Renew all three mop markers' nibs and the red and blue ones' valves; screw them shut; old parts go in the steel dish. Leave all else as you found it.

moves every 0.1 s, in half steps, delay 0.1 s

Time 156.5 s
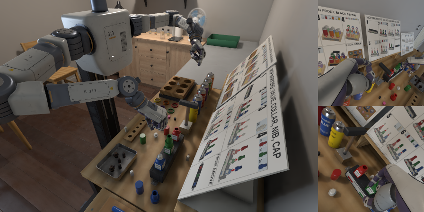C537 R495615372501600499599499489014t515527624i515567625m506543574r490540566l479539559e403549327 L537576451444564448432500574000t533422595i528390621m505460564r491462559l478463555e520542572

R495588567501514502500
R497576541
R497554519500506500500
R499528506
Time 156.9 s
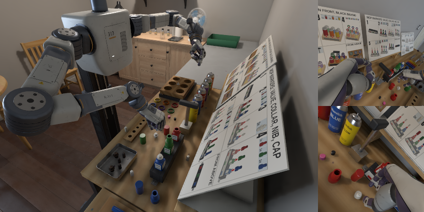C537 R493631386500600500598500480013t515527624i515567625m506543574r490540566l479539559e417561329 L537576451444564448432500574000t533422595i528390621m505460564r491462559l478463555e520542572

hold
hold
R500500500
hold
R499506498
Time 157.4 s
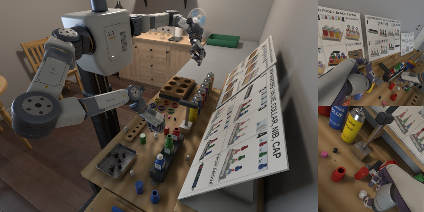C537 R493635387500600500598500478013t515527624i515567625m506543574r490540566l479539559e418563330 L537576451444564448432500574000t533422595i528390621m505460564r491462559l478463555e520542572

R499516498
R499522498
R500524500
R500518500
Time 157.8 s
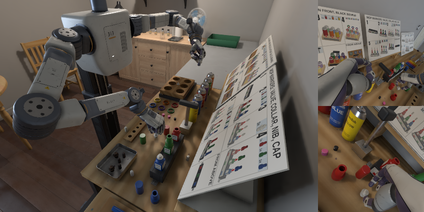C537 R493637386500600500598500478013t515527624i515567625m506543574r490540566l479539559e418564330 L537576451444564448432500574000t533422595i528390621m505460564r491462559l478463555e520542572

R498512501
R500504500t500505500i500496500
R500502500
Rt500505500i500496500
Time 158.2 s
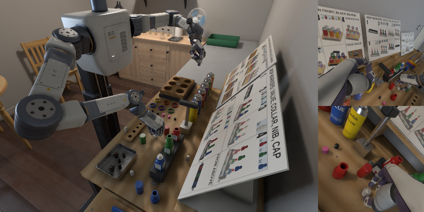C537 R493640387500600500598500479010t515529625i515565625m506543574r490540566l479539559e418566330 L537576451444564448432500573000t533422595i528390621m505460564r491462559l478463555e520542572

Rt500505500i500496500
Rt500505500i500496500
Rt500505500i500496500
Rt500501500i500495500
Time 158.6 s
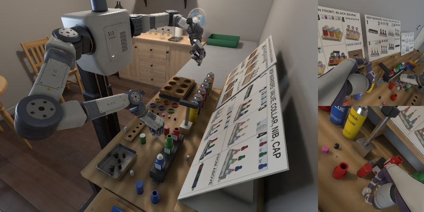C537 R493640387500600500598500479003t515534625i515561626m506543574r490540566l479539559e418566331 L537576451444564448432500573000t533422595i528390621m505460564r491462559l478463555e520542572

Rt501504499i501496499m500500499
Rt501508497i501493497m500500497r500500497l500500498
Rl501500497
R502490499t500510497i501492498m500500497r500500497
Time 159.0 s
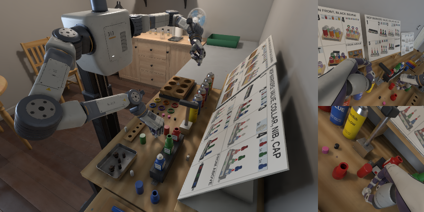C537 R493640387500600500598500479001t515535624i516560625m506543572r490540564l478539558e418566330 L537576451444564448432500573000t533422595i528390621m505460564r491462559l478463555e520542572

R503470498t500509498m500500497r500500497l501501498e503478493
R518442490m500500497l500500498
R536420482499500498500t501508498m500500497r500500497l500500498
R558406472
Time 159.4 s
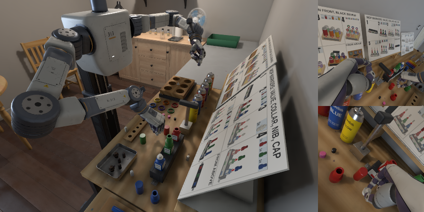C537 R495632385500600500598500478001t515536625i516560626m507544569r491540561l479540555e418562330 L537576451444564448432500574000t533422595i528390621m505460564r491462559l478463555e520542572

R573402464500500497500m500500497r499501498l500501498
R577410461500500497500
R576424462e528456498
R560454470499500498500m500501498r500501499l500501499e527468501
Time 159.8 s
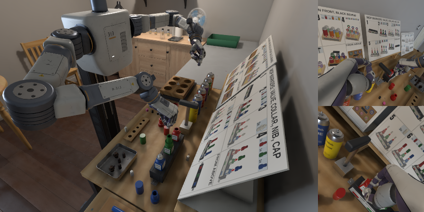C537 R509614379502600500598498478001t515535625i516560626m507544566r490541559l478541553e421554328 L537576451444564448432500573000t533422595i528390621m505460564r491462559l478463555e520542572

R542488480
R522512490
hold
hold
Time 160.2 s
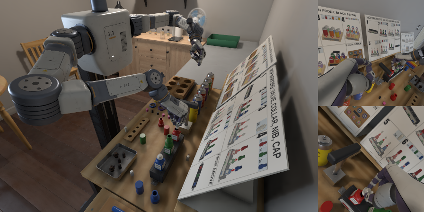C537 R516612375502600499598498478002t515535625i516560626m507545564r490542558l478542552e426550329 L537576451444564448432500574000t533422595i528390621m505460564r491462559l478463555e520542572

hold
hold
R497502500
R494506499
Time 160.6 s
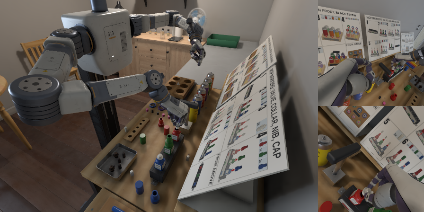C537 R516612375503600499598497478002t515535625i516560626m507545564r490542558l478542552e426550329 L537576451444564448432500574000t533422595i528390621m505460564r491462559l478463555e520542572

R494510499
R497516500
R498520501
R500522500
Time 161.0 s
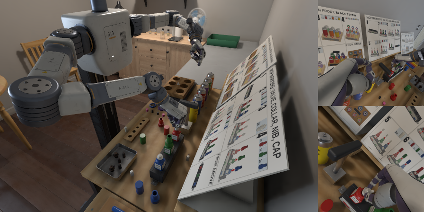C537 R516614375503600499598497478002t515535625i516560626m507545564r490542558l478542552e426551329 L537576451444564448432500574000t533422595i528390621m505460564r491462559l478463555e520542572

R500518500
R500514500
R500508500
hold
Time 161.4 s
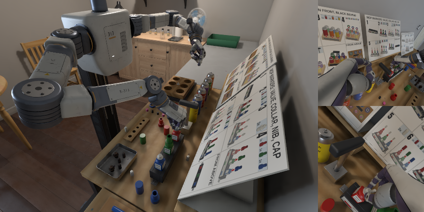C537 R516617375503600499598497478002t515536625i516560626m507545564r490542558l478542552e426553329 L537576451444564448432500574000t533422595i528390621m505460564r491462559l478463555e520542572

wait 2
R500504500500498500500t501504499i501496499
Rt500501500i500501500
Rt500498500i500502500
R499502498t500496500i499504500
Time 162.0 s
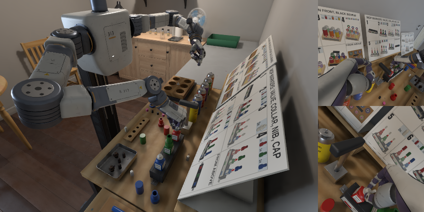C537 R516617375503600499598497479002t515535625i516560626m507545564r490542558l478542552e426553329 L537576451444564448432500574000t533422595i528390621m505460564r491462559l478463555e520542572

Rt500491500i499508500m500500502r500500502l500500501
Rt500490500m500498504r500499504l500498503
R500492500t501494499i500504499m500499503l500499502
R500480500t500499500i500499500m500498505r500500504l501498503
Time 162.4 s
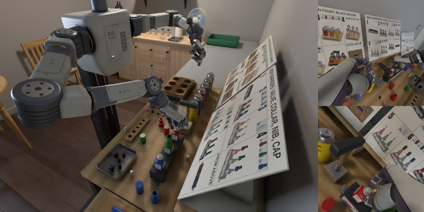C537 R515618375503600499598497479014t515527625i515568626m507544566r490541560l478541554e425553329 L537576451444564448432500573000t533422595i528390621m505460564r491462559l478463555e520542572

R500468500t500501500r500501503l501499503
R500464500m500499504r500500502l501499503
R501464502t500501500r500500502
R501468502l500500502
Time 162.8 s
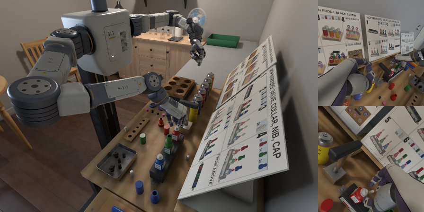C537 R515613375503600499598497479013t515526625i515567626m507542571r490541564l479539557e425551329 L537576451444564448432500574000t533422595i528390621m505460564r491462559l478463555e520542572

R500482500m499501501r500499501
Rr500499501
Rm500501501
Rm500501501
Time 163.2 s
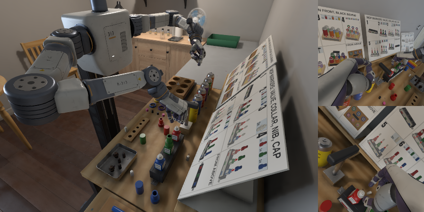C537 R515609375503600499598497479013t515527625i515567626m506542573r490540566l479539559e425550329 L537576451444564448432500574000t533422595i528390621m505460564r491462559l478463555e520542572

Rm500501501
Rt500499500i500502500m500501502
Rt500491501i500511501m499501512
Rt500477502i504525501m498510532
Rt500468499i507532499m498538546
Rt500473497i504524497m500559536
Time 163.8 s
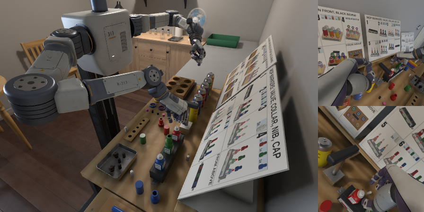C537 R515609375503600499598497479042t515511627i517587627m505548599r490540566l479539559e425550329 L537576451444564448432500574000t533422595i528390621m505460564r491462559l478463555e520542572

Rt500483497i505513497m502543517
Rm502524501
Rm501511499
hold
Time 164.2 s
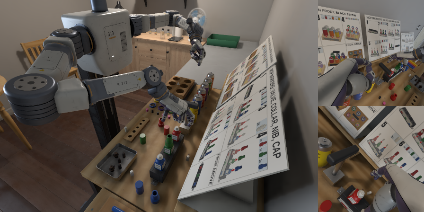C537 R515609375503600499598497479096t515488623i523603625m506599626r490540566l479539559e425550329 L537576451444564448432500574000t533422595i528390621m505460564r491462559l478463555e520542572

R495492511500494500500t500511501i500489500m500488500
R487480526500486500500t500516501m500488500
R477468550500472500500t500514501i500490500m500488500e496480498
R464462574501458502500t500512500i501490500m500488500e496476498
